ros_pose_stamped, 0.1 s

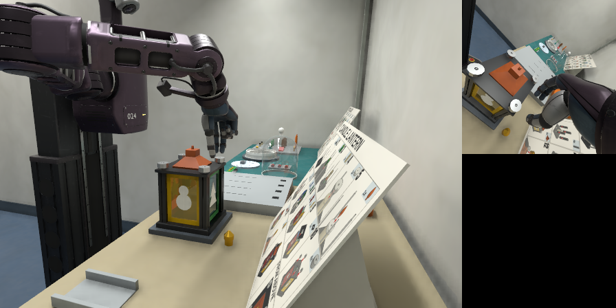R 442 -193 170, 5 1 -100, -6 100 0, 37, tips 12 15 104, 20 64 105, 6 64 105, -8 34 56, -18 33 50. Base. Camera 648 -771 287, -28 94 -20, 96 29 2
pose: {position: {x: 0.4425, y: -0.1926, z: 0.1703}, orientation: {x: -0.028, y: 0.999, z: 0.002, w: 0.027}}
gripper: {position: 0.0365}
thumb: {thumb_x: 0.0124, thumb_y: 0.0147, thumb_z: 0.1042}
index: {index_x: 0.0197, index_y: 0.0639, index_z: 0.1053}
middle: {middle_x: 0.0057, middle_y: 0.0638, middle_z: 0.1046}
ring: {ring_x: -0.0080, ring_y: 0.0340, ring_z: 0.0555}
little: {little_x: -0.0175, little_y: 0.0331, little_z: 0.0501}
base: {forward: 0.0000, left: 0.0000, turn_left: 0.000}

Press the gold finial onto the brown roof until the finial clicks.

pose: {position: {x: 0.4683, y: -0.2080, z: 0.1205}, orientation: {x: -0.037, y: 0.999, z: -0.001, w: 0.008}}
gripper: {position: 0.0368}
thumb: {thumb_x: 0.0125, thumb_y: 0.0143, thumb_z: 0.1042}
index: {index_x: 0.0196, index_y: 0.0637, index_z: 0.1053}
middle: {middle_x: 0.0057, middle_y: 0.0639, middle_z: 0.1046}
little: {little_x: -0.0174, little_y: 0.0331, little_z: 0.0502}
base: {forward: -0.0001, left: -0.0001, turn_left: 0.000}
